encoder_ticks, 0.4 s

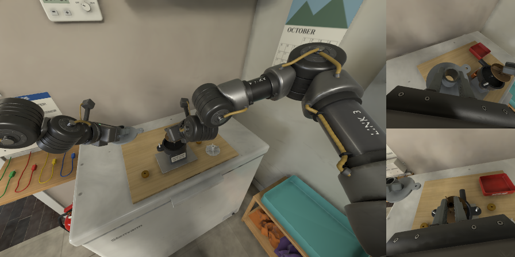R joints 109 17 -106 119 -57 -42 -18, 590 -22 184, 74 34 -57, 42 -91 0, 17. L joints 117 42 -122 122 -29 -30 -50, 614 171 194, 72 -39 -57, -47 -88 0, 32. Torso joints 692. Base. Camera 136 -16 549, 77 -15 -62, -19 -98 0
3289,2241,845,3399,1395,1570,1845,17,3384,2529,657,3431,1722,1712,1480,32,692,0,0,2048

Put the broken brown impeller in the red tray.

3292,2240,847,3400,1391,1574,1848,0,3385,2530,657,3432,1721,1712,1480,0,692,0,0,2048
